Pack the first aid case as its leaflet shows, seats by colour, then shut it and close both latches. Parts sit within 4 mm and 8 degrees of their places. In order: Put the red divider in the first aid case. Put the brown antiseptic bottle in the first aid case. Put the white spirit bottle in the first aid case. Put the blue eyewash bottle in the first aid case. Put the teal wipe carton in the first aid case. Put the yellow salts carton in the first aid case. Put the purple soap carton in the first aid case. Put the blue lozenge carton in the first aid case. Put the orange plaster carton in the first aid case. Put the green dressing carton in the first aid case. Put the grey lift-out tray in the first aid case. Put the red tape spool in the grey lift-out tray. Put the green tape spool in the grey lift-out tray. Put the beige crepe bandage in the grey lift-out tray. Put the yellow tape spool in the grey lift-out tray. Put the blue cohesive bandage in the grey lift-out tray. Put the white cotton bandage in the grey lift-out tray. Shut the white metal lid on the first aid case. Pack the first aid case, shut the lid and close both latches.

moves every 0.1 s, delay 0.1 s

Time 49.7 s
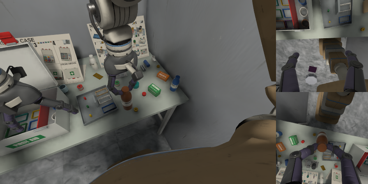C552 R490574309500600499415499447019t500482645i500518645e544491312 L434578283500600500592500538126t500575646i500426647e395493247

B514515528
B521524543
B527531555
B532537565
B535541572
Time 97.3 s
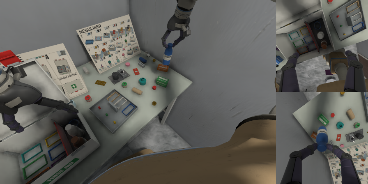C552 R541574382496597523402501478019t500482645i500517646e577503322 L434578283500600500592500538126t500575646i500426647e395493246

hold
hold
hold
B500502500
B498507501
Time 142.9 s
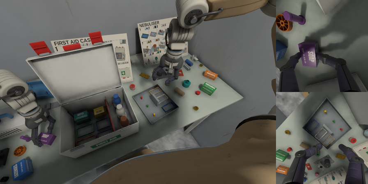C552 R535599343500600500405500530046t500493645i500556647e582510325 L392639293496598480518520596042t500493638i500435647e391538263

Li500506500
Li500509501
Li500513501
Li500516502
L501496499
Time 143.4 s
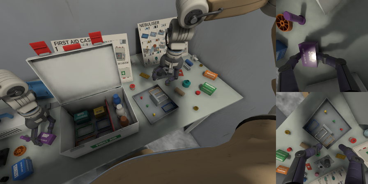C552 R535599343500600500405500530046t500493645i500556647e582510325 L392639293496598480518520596039t500494638i500439646e391538263

L501484499
L500470500i500501501
L500457499500498500500
L500448498500495500500i500501501
L501445498500493500500t500495497i500504502e500465492
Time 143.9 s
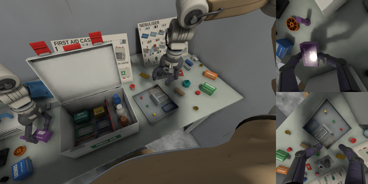C552 R535599343500600500405500530046t500493645i500556647e583510325 L392625294497598480516520597040t500495639i500438646e388527260

L502445498500491500500t500494496i500507502e505464494
L510446499500489500500t500493494i500510501e511462496
L521453501500489500500e516465498
L536468502500489500500e519476504
L548484502500489500500i500506500e519488509
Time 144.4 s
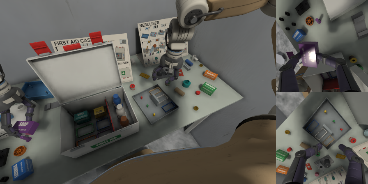C552 R535599343500600500405500530046t500493645i500556647e582510325 L398599295500598482499518598039t500493637i500437646e392509257

L554494503500489500500i500509500e520495513
L555498504500490499500i500511501e522498515
L555499503500490499500i500516502e523501516
L554499503500489499500
L554499503500489499500
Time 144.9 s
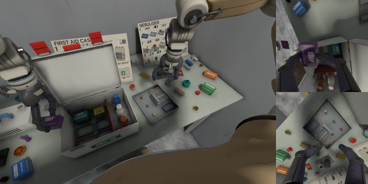C552 R535599343500600500405500530046t500493645i500556647e582510325 L426597297503598482480518596038t500492636i500437645e403507263

L553500503500490499500
L551506503500490499500
L547514503500490499500
L534530501500493499500
L519543500
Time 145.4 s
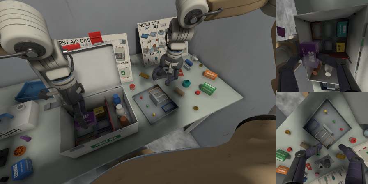C552 R535599343500600500405500530046t500493645i500556647e582510325 L453601300507598483462518591038t500493637i500438646e416515272

L507550499
L501550498
L499544497
L500537495
L501528494
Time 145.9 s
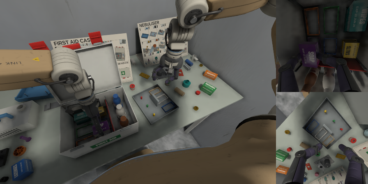C552 R535599343500600500405500530046t500493645i500556647e582510325 L457626299507598482461519590038t500493637i500438646e419532276

L501520494
L500510496
L500502497
hold
hold
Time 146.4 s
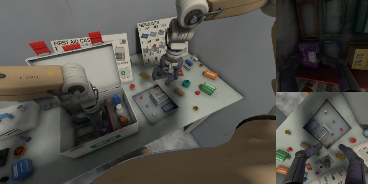C552 R535599343500600500405500530046t500493645i500556647e582510325 L457634298507598483461518590038t500493637i500438646e419536277

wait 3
L498498499
hold
hold
L500499498
hold
L500499497
